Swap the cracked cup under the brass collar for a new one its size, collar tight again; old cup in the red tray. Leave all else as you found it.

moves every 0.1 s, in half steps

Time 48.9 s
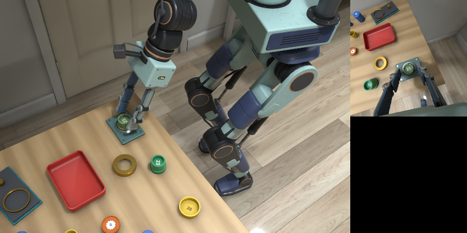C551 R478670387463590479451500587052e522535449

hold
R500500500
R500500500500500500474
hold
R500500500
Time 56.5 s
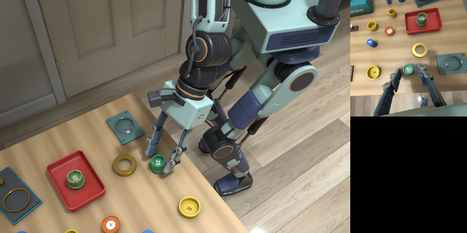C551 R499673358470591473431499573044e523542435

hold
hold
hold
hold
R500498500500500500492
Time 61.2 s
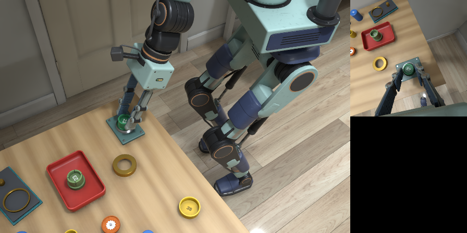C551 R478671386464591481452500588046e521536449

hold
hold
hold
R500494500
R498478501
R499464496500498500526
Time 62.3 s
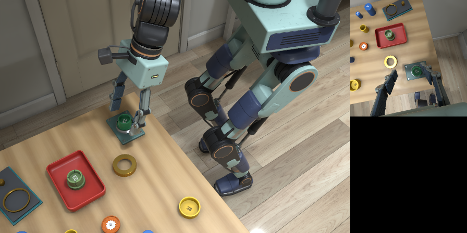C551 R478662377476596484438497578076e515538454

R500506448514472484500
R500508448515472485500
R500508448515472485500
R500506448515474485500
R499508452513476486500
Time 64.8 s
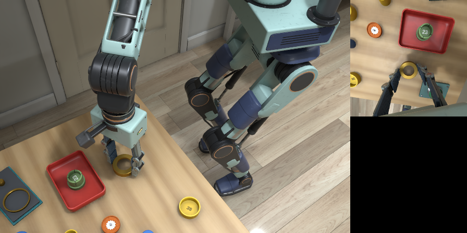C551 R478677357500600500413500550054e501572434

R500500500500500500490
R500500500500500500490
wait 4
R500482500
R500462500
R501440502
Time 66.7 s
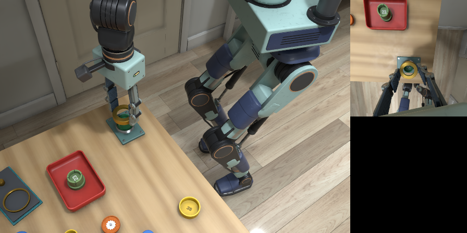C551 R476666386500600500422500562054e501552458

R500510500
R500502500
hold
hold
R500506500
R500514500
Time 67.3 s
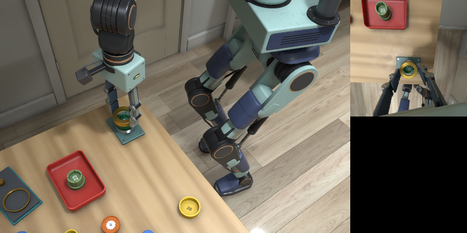C551 R476667386500600500422500562054e501553458

R499520498
R499522498
R500520500
R501518502
R500514500
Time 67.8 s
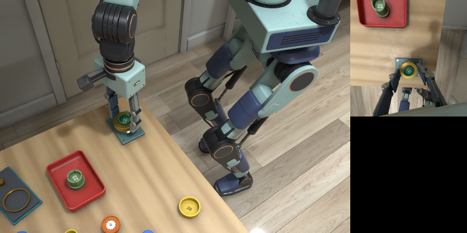C551 R476672385500600500422500562054e500556457

R500516500
hold
hold
hold
R500502500498528501500
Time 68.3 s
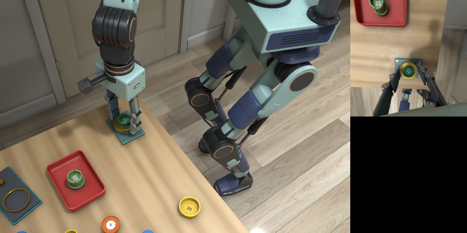C551 R476674385500600500423500564054e499557456

R500502500498558501500
R500502500500584500500
R500502500500602500500
R500502500500608500500
R500502500500610500500
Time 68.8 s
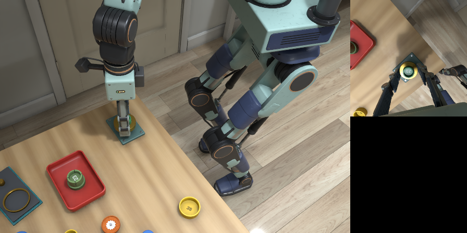C551 R476674385500600500500500600054e504552451

R500500500500610500500
R500500500498612501500
R500500500498610501500
R500500500500610500500
R500500500500612500500
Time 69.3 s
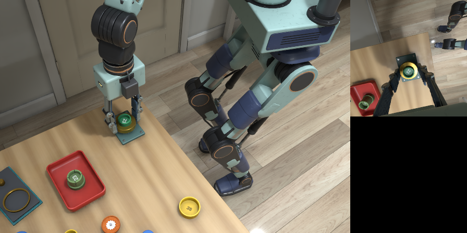C551 R476674386500600500587500550054e511548444

R500500500500610500500
R500500500501610502500
R500500500501612502500
R500500500501610502500
R500500500501610502500
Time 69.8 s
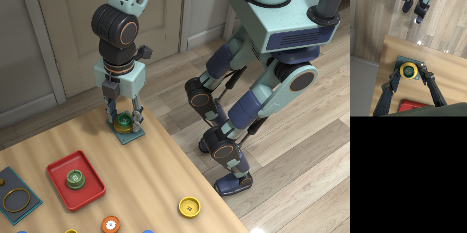C551 R476674386500600500587500450054e518545437

R500500500501610502500
R498500501501610502500
R498500501501610502500
R498500501502610501500
R498500501502610501500
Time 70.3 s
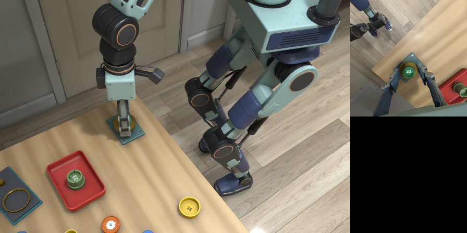C551 R476674385500600500501500400054e525545429

R498498501501610502500
R498498501500612500500
R498498501500612500500
R498498501502610501500
R498498501502610501500
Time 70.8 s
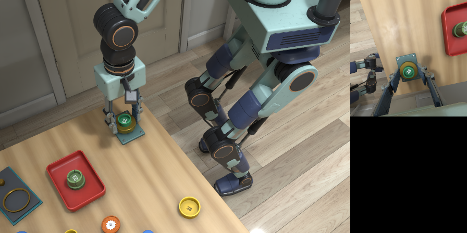C551 R476674385499600500414500449054e532546422

R498498501500610500500
R498498501500610500500
R499498502500610500500
R499498502500612500500
R499498502500610500500
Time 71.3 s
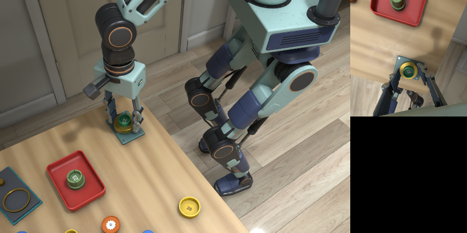C551 R476674385499600500413500549054e539549415

R499498502500604500500
R499498502500572500500
R498498501500536500500
R498498501500514500500
hold
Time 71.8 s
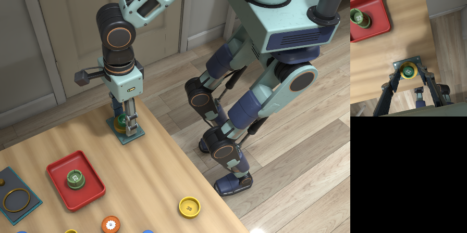C551 R476674385499600500445500583054e543552411

hold
R500500500501500502500
hold
hold
hold
R500498500502470499513
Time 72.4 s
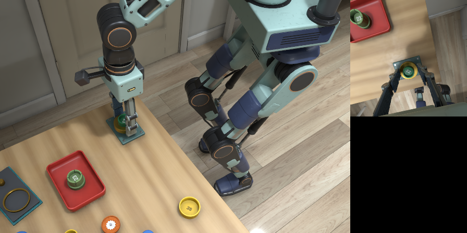C551 R476674385499600500443499582054e544552411

R498498501499440498500
R501500502499416498500
R502500501500400500500
R502500499500392500500
R500500500500388500500
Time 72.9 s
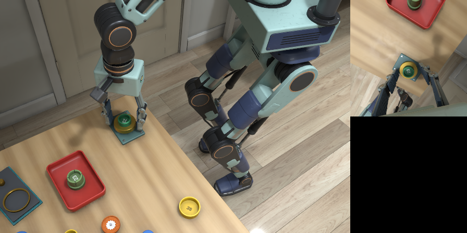C551 R476674385500600500400500508068e538548416

R500500500500390500500
R500500500500390500500
R500500500500390500500
R500498500500390500500
R500500500500392500500
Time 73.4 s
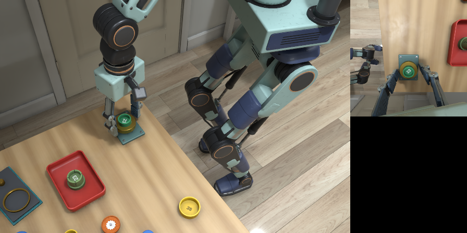C551 R476674385499600500443500418068e531545424

R500500500499392498500
R501500502499388498500
R500498500500390500500
R500500500500390500500
R500500500500390500500
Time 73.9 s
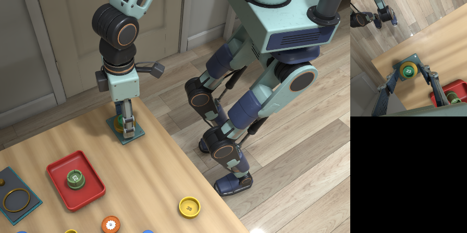C551 R476674385500600500543500410068e524545431

R500500500500390500500
R500500500500390500500
R500500500499390498500
R500500500499392498500
R500500500500390500500
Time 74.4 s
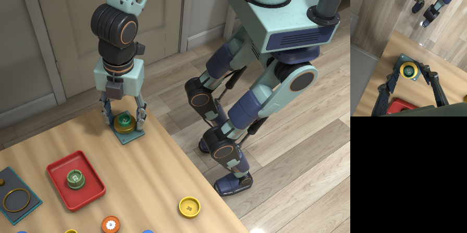C551 R476674385500600500600500491068e516546439

R500500500500390500500
R500500500500388500500
R501500502500388500500
R501500502500390500500
R500500500500390500500
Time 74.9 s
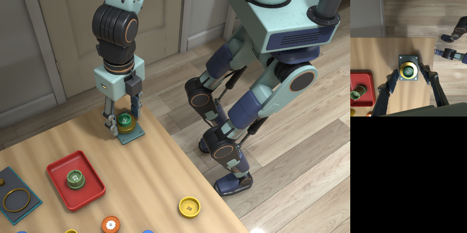C551 R476674386500600500557500582068e509548446

R500500500500390500500
R500500500500392500500
R500502500500390500500
R500500500500390500500
R500500500500390500500
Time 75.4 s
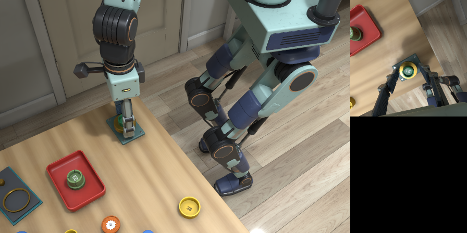C551 R476673386500600500458500591068e503553453

R500500500500396500460
R500502500500428500460
R500500500500468500460
R502500499500514500460
R501500502500552500490
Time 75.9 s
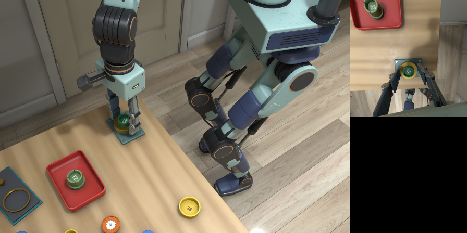C551 R476674385500600500431500573055e500556456

R501500502500582500490
R501500502499602498490
R501500502499612498500
R501500502500612500500
R501500502500612500500
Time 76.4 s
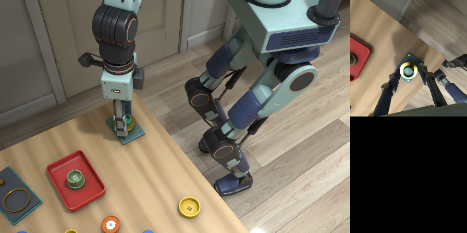C551 R476674386500600500521500598055e505551450

R501500502500612500500
R500500500500610500500
R500502500500612500500
R500502500500612500500
R500502500500610500500
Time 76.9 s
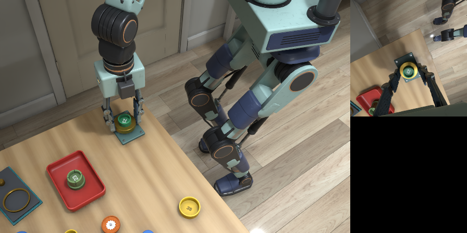C551 R476674386500600499595500530055e512547443

R500502500502610499500
R500502500502610499500
R500502500500610500500
R500502500500610500500
R500502500500612500500
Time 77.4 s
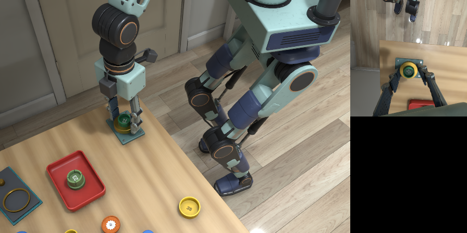C551 R476674386500600500574500433055e520545435

R498502501500610500500
R498502501500610500500
R498502501500612500500
R498502501500612500500
R498502501500610500500
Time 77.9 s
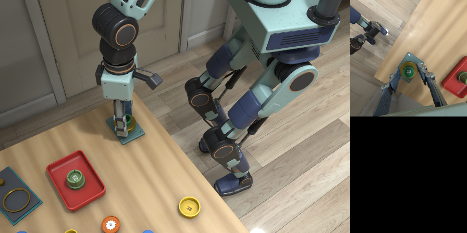C551 R476674385500600500479500402055e527545428

R498502501500608500500
R498502501500608500500
R499502502502612499500
R499502502502612499500
R499502502502610499500
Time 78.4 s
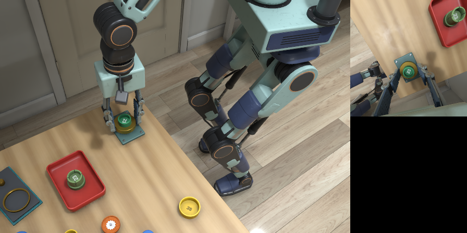C551 R476674385500600499405500469055e534546421

R499502502502608499500
R499502502502610499500
R499502502502612499500
R499502502502610499500
R499502502501604498500
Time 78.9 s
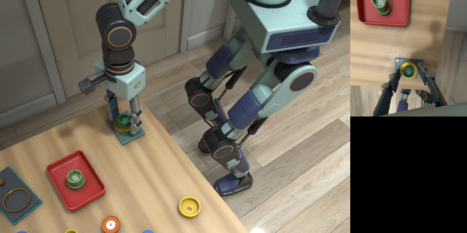C551 R476674385499600500425500566055e541550413

R499502502501570498500
R499502502500536500500
R501502502500514500500
hold
hold
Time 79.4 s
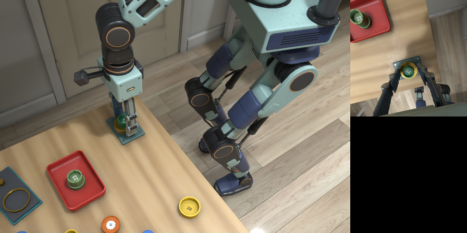C551 R476674385500600500445500583055e543552411

R501502502500472500512
R501502502500442500500
R498502501500416500500
R499500498500398500500
R500498500500390500500
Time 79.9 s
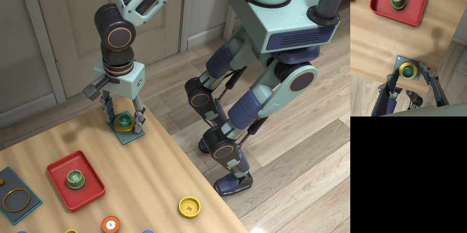C551 R476674385500600500408500539067e539549415

R502498499500388500500
R502500499500388500500
R500500500500390500500
R500500500499392498500
R500498500499388498500
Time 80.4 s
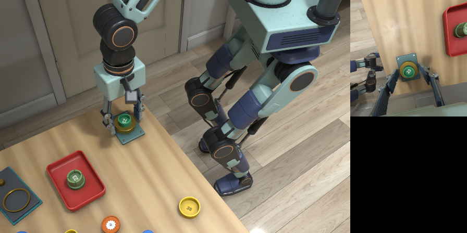C551 R476674385500600500427500431067e532546422

R500500500500388500500
R500500500500390500500
R500500500500390500500
R498500501500390500500
R500500500499390498500
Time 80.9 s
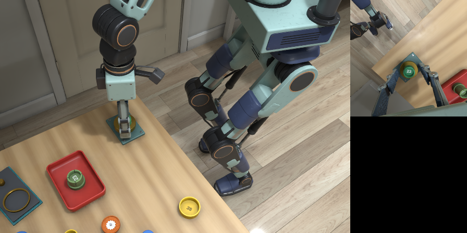C551 R476674386500600500523501403067e525545429

R500500500499390498500
R500500500500390500500
R502500499500390500500
R500500500500392500500
R500500500500390500500
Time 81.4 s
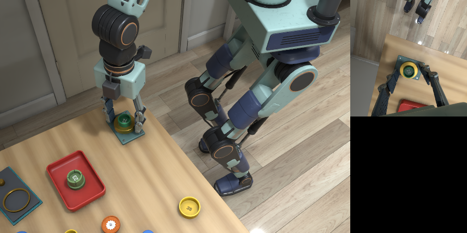C551 R476674385499600500596501471067e518545437

R500500500500390500500
R500500500500390500500
R501500502499388498500
R500500500500390500500
R500500500500390500500
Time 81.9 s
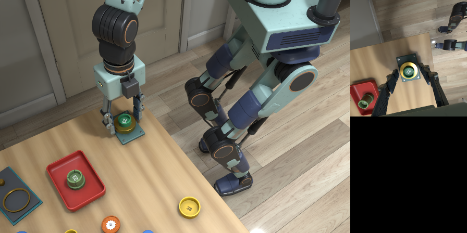C551 R476674386500600500573500568067e511548444

R502502499500390500500
R500500500500390500500
R500500500500390500500
R500500500500390500500
R498500501500390500500
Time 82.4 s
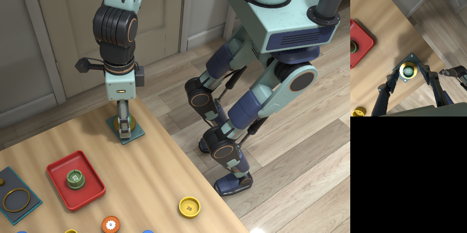C551 R476674386500600500477500597067e504552451

R500500500500388500500
R500500500500396500460
R500500500500430500460
R500500500500470500460
R501502502500514500460
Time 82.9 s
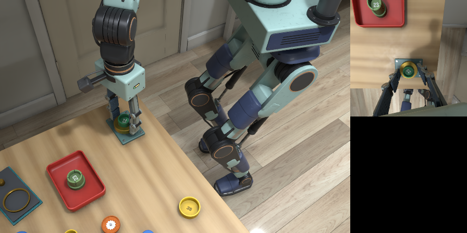C551 R476674386500600500425500566055e499556456

R501502502500550500490
R501502502502580499490
R501502502502598499490
R501502502500606500500
R501502502500608500500
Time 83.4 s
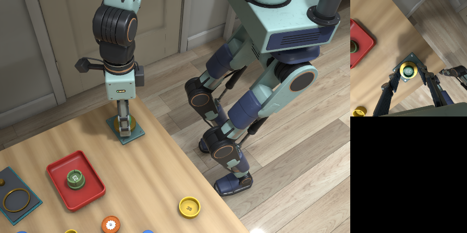C551 R476674386500600499498501600055e504552451

R500502500502606499500
R500502500502606499500
R500502500502608499500
R501502502502606499500
R501502502502606501500
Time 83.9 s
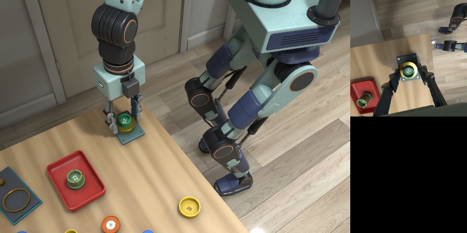C551 R476674385500600499584500555055e510548445

R501502502502606501500
R500502500502604499500
R500502500500604500500
R500502500500606500500
R500502500500608500500
